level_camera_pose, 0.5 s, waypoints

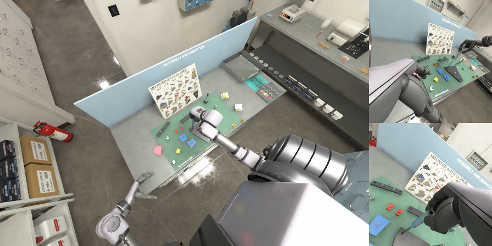R 62 729 354, -5 100 6, -57 -7 82, 9, tips 14 36 123, 22 60 125, 5 60 124, -12 43 55, -28 40 51. L -165 718 -37, 82 55 16, 32 -21 -92, 96, tips 15 12 123, 26 -105 124, 5 -106 125, -16 -106 122, -40 -102 103. Base. Head -48 66. Camera 962, 0 91 41, 100 0 0
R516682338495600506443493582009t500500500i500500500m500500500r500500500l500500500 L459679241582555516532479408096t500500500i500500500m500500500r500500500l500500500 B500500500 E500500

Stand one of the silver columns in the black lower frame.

R516696339496600505443494582000t505528487i499484494m500485492 L459680241
